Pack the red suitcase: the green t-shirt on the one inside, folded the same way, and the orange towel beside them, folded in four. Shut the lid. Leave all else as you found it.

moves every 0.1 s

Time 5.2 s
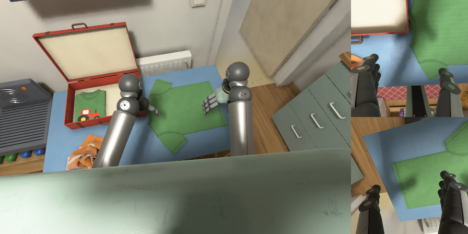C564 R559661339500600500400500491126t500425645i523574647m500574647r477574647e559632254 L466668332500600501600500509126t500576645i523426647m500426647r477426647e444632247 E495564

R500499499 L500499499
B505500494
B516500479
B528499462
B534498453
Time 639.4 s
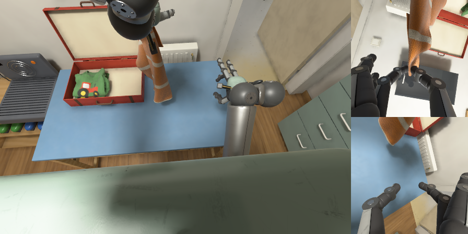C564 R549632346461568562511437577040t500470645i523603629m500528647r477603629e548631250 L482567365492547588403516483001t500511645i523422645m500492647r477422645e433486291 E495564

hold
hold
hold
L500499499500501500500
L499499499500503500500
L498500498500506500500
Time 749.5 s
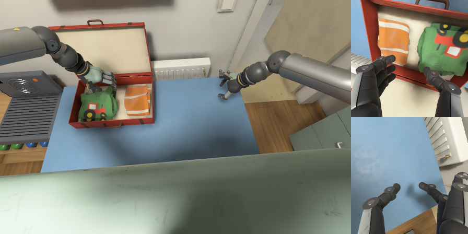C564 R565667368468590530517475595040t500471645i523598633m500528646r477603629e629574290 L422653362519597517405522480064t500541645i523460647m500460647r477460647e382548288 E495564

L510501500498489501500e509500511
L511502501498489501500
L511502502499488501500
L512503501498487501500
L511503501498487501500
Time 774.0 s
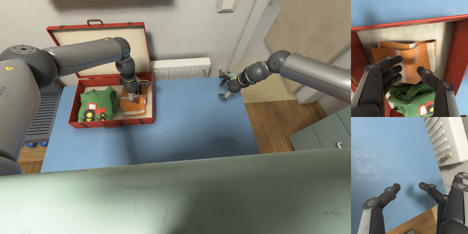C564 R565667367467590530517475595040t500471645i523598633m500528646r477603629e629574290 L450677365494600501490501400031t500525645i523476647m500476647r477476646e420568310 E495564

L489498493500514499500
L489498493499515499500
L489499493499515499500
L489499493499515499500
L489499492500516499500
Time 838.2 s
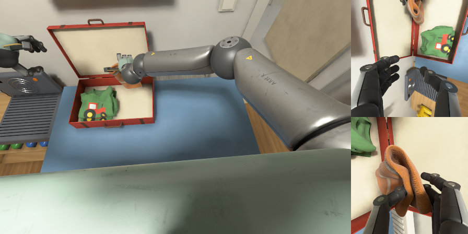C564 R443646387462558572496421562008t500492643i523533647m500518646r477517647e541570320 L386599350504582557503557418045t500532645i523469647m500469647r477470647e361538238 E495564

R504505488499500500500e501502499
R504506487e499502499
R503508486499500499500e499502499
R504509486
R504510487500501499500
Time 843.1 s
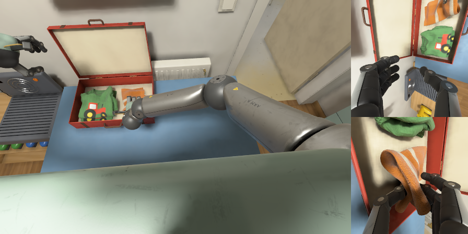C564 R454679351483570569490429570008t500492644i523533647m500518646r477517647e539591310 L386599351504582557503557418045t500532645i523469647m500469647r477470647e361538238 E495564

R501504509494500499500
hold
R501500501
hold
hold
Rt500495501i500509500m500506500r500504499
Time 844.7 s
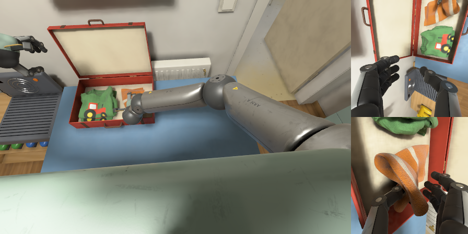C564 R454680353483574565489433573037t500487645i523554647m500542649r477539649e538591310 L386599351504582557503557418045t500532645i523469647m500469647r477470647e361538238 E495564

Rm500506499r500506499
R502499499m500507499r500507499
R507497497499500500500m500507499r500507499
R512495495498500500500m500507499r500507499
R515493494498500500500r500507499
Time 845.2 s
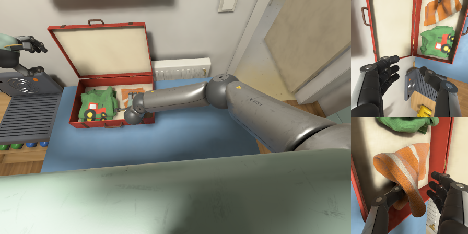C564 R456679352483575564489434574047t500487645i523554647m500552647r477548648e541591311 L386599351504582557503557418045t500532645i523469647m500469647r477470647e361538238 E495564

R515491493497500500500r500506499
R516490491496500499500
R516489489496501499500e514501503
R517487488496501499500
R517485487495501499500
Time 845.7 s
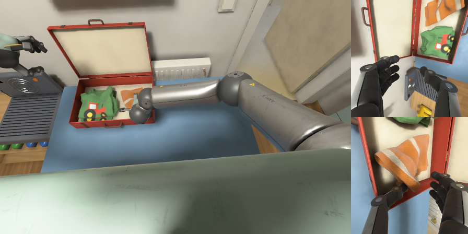C564 R464674347484579559489439579049t500487645i523554647m500554647r477554647e551591313 L385599351504582557503557418045t500532645i523469647m500469647r477470647e361538238 E495564

R519484486495501499500
R520483486496502499500
R521484485496502499500e515519488
R521485486497502499500e515528481
R523486489497502499500e514530477
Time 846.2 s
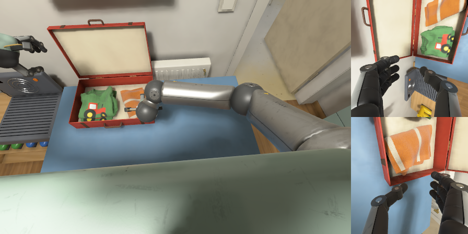C564 R475665340487584553490446583049t500487645i523554647m500554647r477554647e561600308 L385599351504582557503557418045t500532645i523469647m500469647r477470647e361538238 E495564

R525488492497502500500e512527476
R522491494498502500500e509521479
R516492494499501501500e505528469
R516492495499501501500e501541448
R523494495499502500500e497542440
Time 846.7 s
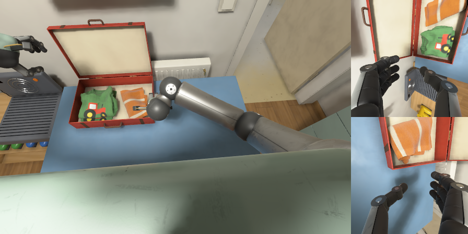C564 R485660337487586550493449586049t500487645i523554647m500554647r477554647e566618290 L385599351504582557503557418045t500532645i523469647m500469647r477470647e361538238 E495564

R528493495499503500500e495532444
R527492495499502500500e495521453
R526494496499502500500e496515461
R525494497499502500500e499511468
R524495497499502500500e501508472
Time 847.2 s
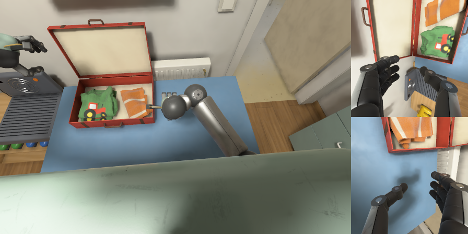C564 R498658336489587548496451587049t500487645i523554647m500554647r477554647e564630264 L385599351504582557503557418045t500532645i523469647m500469647r477470647e361538239 E495564

R522496497499502501500e503505479
R521497498e505504482
R519498498500501500500e507503485
R516499498500501500500e506502488
R510499499500501500500e504501494
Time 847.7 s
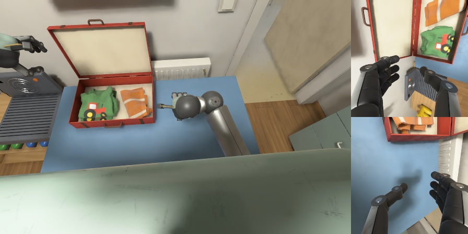C564 R510657335489588547499453588049t500487645i523554647m500554647r477554647e566632253 L385599351504582557503557418045t500532645i523469647m500469647r477470647e361538239 E495564

Re502500499
hold
hold
R501499499
hold
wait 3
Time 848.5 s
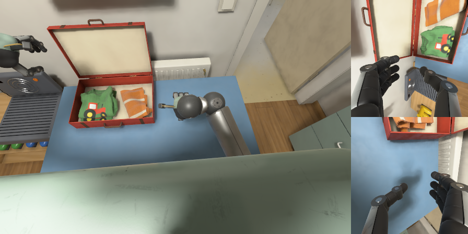C564 R510656335490588547499453588049t500487645i523554647m500554647r477554647e567632253 L385599351504582557503557418045t500532645i523469647m500469647r477470647e361538239 E495564

L509503500499499500500
L517508502497499500500
L523512504496500501500
L525514504495500501500
L527516504494499501500e507495530
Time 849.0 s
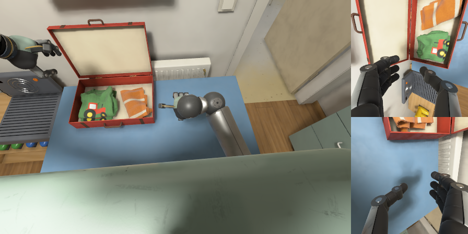C564 R510656335490588547499453588049t500487645i523554647m500554647r477554647e567632253 L395605353503586551503551414045t500532645i523469647m500469647r477470647e362534247 E495564

L528518504494499501500e509494532
L530521505494499501500e513492537
L531521506493499501500
L533524506493499500500
L534526506492499501500
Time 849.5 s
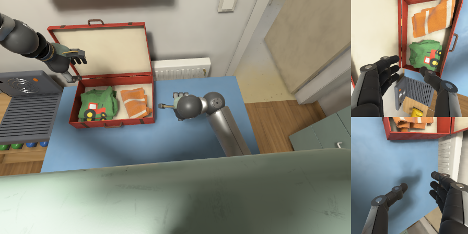C564 R510657334490588547499453588049t500487645i523554647m500554647r477554647e567632253 L411618356500592540505540408045t500532645i523469647m500469647r477470647e369531267 E495564

L533527507492499501500
L533529507492499501500e528502543
L532530506492499501500e530505541
L532530506492499501500e532508539
L531532507492499501500e534511537
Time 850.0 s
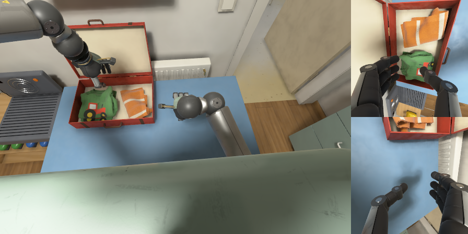C564 R510657334490588547499453588049t500487645i523554647m500554647r477554647e567632253 L428635360498597525506525403045t500532645i523469647m500469647r477470647e384533289 E495564

L529533507493498501500
L528533507493498501500
L527532506494498501500
L524531506494498501500
L522531505494498501500
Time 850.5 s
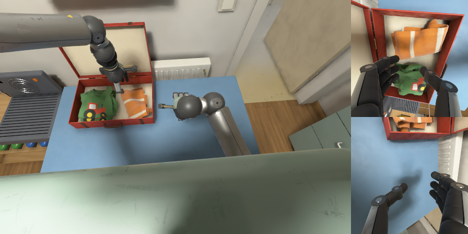C564 R510656334490588547499453588049t500487645i523554647m500554647r477554647e566632252 L442653364495599511509512401045t500532645i523469647m500469647r477470647e403543305 E495564

L520530505494499501500e537522520
L519529504495499501500e536520516
L517526504496499501500
L514524504496498501500
L512521503496498501500
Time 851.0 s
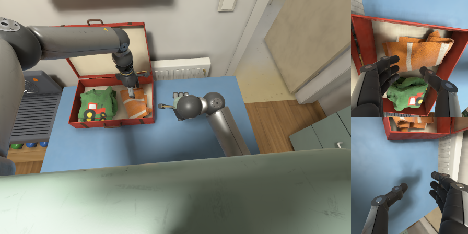C564 R510656334490588547499453588049t500487645i523554647m500554647r477554647e566632252 L451669366493600501512502401045t500532645i523469647m500469647r477470647e421554312 E495564

L510517502497499501500
L506509501
hold
L500499499
hold
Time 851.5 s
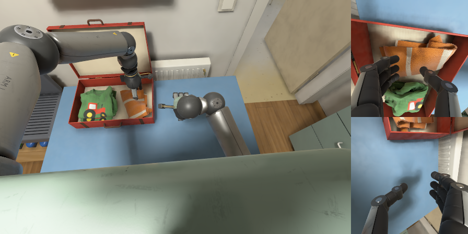C564 R510656334490588547499453588049t500487645i523554647m500554647r477554647e566632252 L453672367493600499513500401045t500532645i523469647m500469647r477470647e427559314 E495564

hold
hold
L500499499
L499499499
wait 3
L497502500t500496500i500503500m500503500r500504500
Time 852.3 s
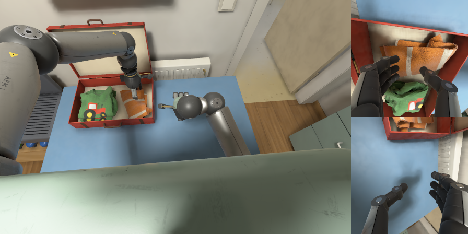C564 R510656334490588547499453588049t500487645i523554647m500554647r477554647e566632252 L452672367493600499513500401045t500532645i523469647m500469647r477470647e427559313 E495564

L494505501500499499500t500493500i500507500m500507500r500507500
L492507502500499498500t500490500i500510500m500510500r500510500
L491508503500499498500t500495500i500507500m500510500r500505500
L491510503501499498500t500495500i500505500m500505500r500505500
L492512503501499498500t500499500i500501500m500500499r500501500
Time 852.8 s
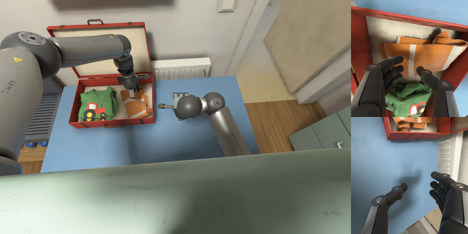C564 R510656334490588547499453588049t500487645i523554647m500554647r477554647e566632252 L448677369496600499514500401026t500524645i523479647m500480647r477478647e426563313 E495564

L492513502500498498500t500494498i500503499m500501499r500504499
L494514501500498498500t500499500i500501500m500501500r500502500
L495513500t500498500m500500501
L496514499t500493498i500504499m500503500r500504499
L497513500501499499500t500500501i500501500m500501500r500501500
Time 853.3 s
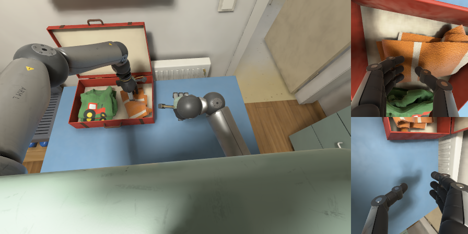C564 R510656334490588547499453588049t500487645i523554647m500554647r477554647e566632252 L445684370498600499516499401023t500521645i523480646m500480646r477481647e428569311 E495564

L498513499t500498500i500501500m500501500r500501500
L499510499t500495498i500503499m500503499r500503499
L500509498t500493498m500504499r500504499
L500505499t500495498
Lt500498500i500501500m500501500r500501500
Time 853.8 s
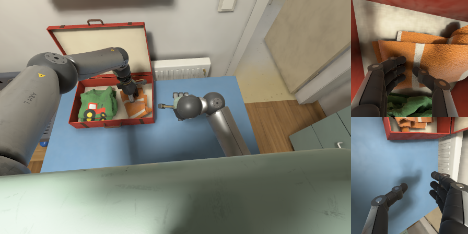C564 R510656334490588547499453588049t500487645i523554647m500554647r477554647e566632252 L444690371499600500517500401013t500515643i523484645m500484646r477486645e431574311 E495564

Lt500500501
Lt500502501i500500501
Lm500499501r500499501
L500502498t500502501
L500503499t500502501i500499501
L501503500500501499500
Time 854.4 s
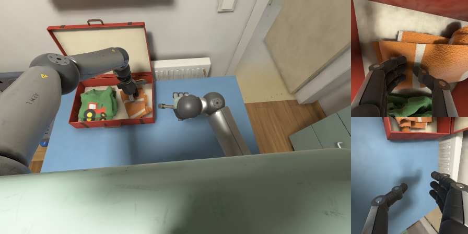C564 R510656334490588547499453588049t500487645i523554647m500554647r477554647e566632253 L444690371499600500517500401014t500516644i523485646m500485646r477486645e432574311 E495564

L502502501500502499500
L503503503500503500500
L503503504500503500500
L504502505500503500500
L504502506500503500500
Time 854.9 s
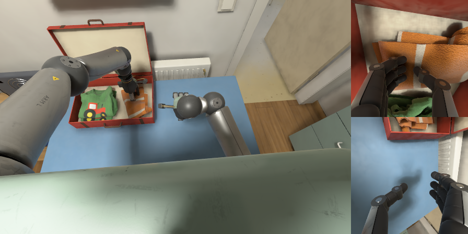C564 R510656335490588547499453588049t500487645i523554647m500554647r477554647e566632253 L445690374499600500512500401014t500517644i523485646m500486646r477488645e437576311 E495564

L504503506500503500500
L504502505501503500500
L504502504501503500500
L503502505500503499500e523515493
L503502505500503499500e521515493
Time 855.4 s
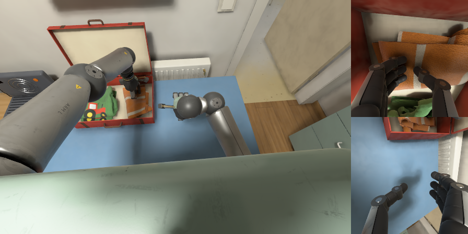C564 R510657335490588547499453588049t500487645i523554647m500554647r477554647e567632253 L446691377500600499508499400014t500518644i523485646m500486646r477488645e447581310 E495564

L504502504501503500500e513511495
L503502502501503500500
L502502501
hold
hold
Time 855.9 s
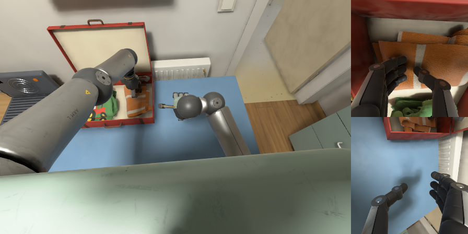C564 R510656335490588547499453588049t500487645i523554647m500554647r477554647e566632253 L447690379499600500504500400014t500518644i523485646m500486646r477488645e450583309 E495564

L501502498
hold
L501501498
L500494496e492490505
L499486494e482481509
L500486494i500499500e485485506
Le496496502
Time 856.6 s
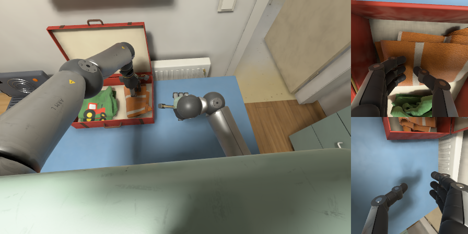C564 R510657334490588547499453588049t500487645i523554647m500554647r477554647e567632252 L447687378500600500504500400016t500517644i523484647m500484646r477486646e445578310 E495564

hold
hold
hold
hold
hold
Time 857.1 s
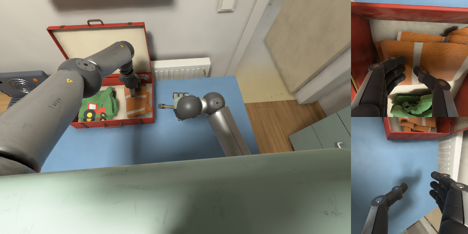C564 R510657334490588547499453588049t500487645i523554647m500554647r477554647e566632252 L447687378500600500504500400016t500517644i523484646m500484646r477485646e445578311 E495564

L500498496
hold
hold
hold
L499495494500504500500t500501500i500499500
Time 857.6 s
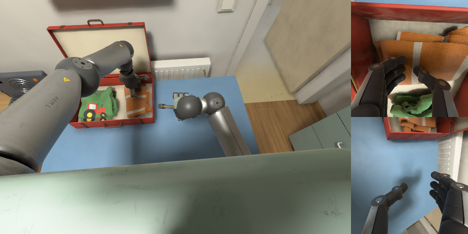C564 R510657334490588547499453588049t500487645i523554647m500554647r477554647e566632252 L447686377500600500503500400016t500517644i523484646m500484646r477485646e444577311 E495564

L498491493500507500500t500514505i500486504m500487504r500486504
L497487493500508500500t500539506i500467505m500467505r500464505
L499486492500510500500t500554500i500451501m500451501r500453502
L499486492500511500500i500459497m500459497r500455497
L498486493500512500500i500472495m500472495r500472495
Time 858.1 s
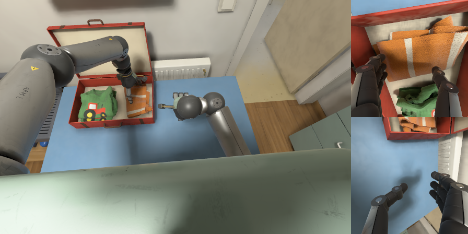C564 R510657334490588547499453588049t500487645i523554647m500554647r477554647e567632252 L446680374499600500485500401112t500566648i523435649m500436649r477435650e431569312 E495564

L498486493500513500500t500514496m500486496r500486496
L499487493500513500500i500494498
L499488495499514500500t500505499
L499488496499515500500t500502499
L500488497499516501500e502486502
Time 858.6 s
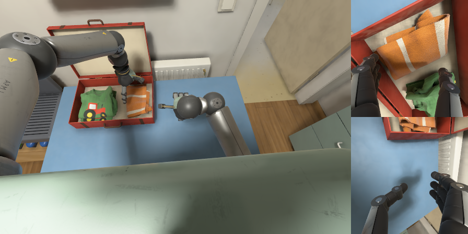C564 R510657334490588547499453588049t500487645i523554647m500554647r477554647e567632252 L445674372499600500460500409126t500575645i523426647m500426647r477427647e424562312 E495564

L499489497498516501500e506488503
L500489497498516501500e505493502
L499490497498516501500e503498501
L500491497498517501500e504498500
L500491498499517501500e504497502
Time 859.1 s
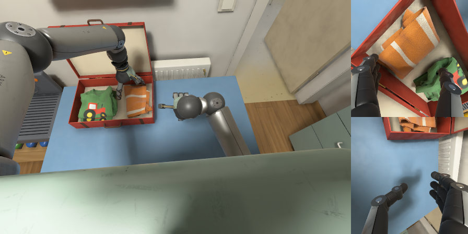C564 R510657334490588547499453588049t500487645i523554647m500554647r477554647e566632252 L445669371497600497435496424126t500575645i523426647m500426647r477427647e425557313 E495564

L500492499499517501500e505499502
L500493499498517502500
L501493498499516502500
L501493499499516502500
L500494499499515502500e506501501
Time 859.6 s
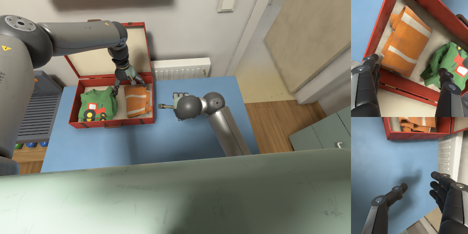C564 R510657334490588547499453588049t500487645i523554647m500554647r477554647e567632252 L445666371493600496414492450126t500575645i523426647m500426647r477427647e427554314 E495564

L501494500499515502500e506501500
L500494500499514502500e506499500
L501494501500514502500e505500501
L501495501500513502500e505502501
L501497500499512501500
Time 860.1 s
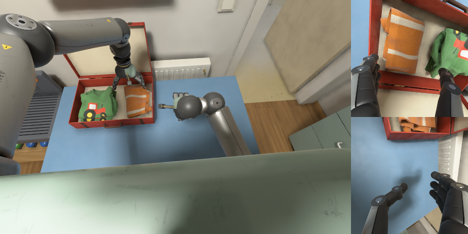C564 R510657334490588547499453588049t500487645i523554647m500554647r477554647e567632252 L445663372489599498404488474126t500575645i523426647m500426647r477427647e428554314 E495564

L501496500499511501500
L501496501500510502500
L501497501500509501500
L501498500500507501500
L500498499500504501500
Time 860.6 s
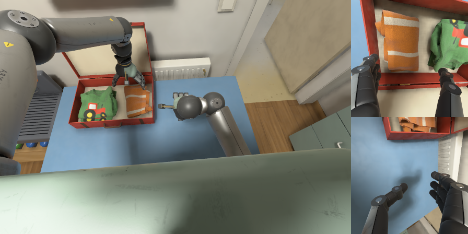C564 R510657334490588547499453588049t500487645i523554647m500554647r477554647e567632252 L445662373486599499401486491126t500575645i523426647m500426647r477427647e429553315 E495564

hold
hold
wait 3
L501500500
hold
hold
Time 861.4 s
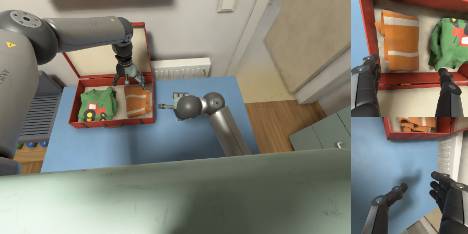C564 R510657334490588547499453588049t500487645i523554647m500554647r477554647e567632252 L446662373486599499401486491126t500575645i523426647m500426647r477427647e430553315 E495564

hold
R500501499e498503500 L500501499
R500508499e498509500 L500508499e503511500
R500516499e498517501 L500516498e503519500
R500522500e503520504 L500522498e503524500
R500525500e507520506 L500524499e504526500
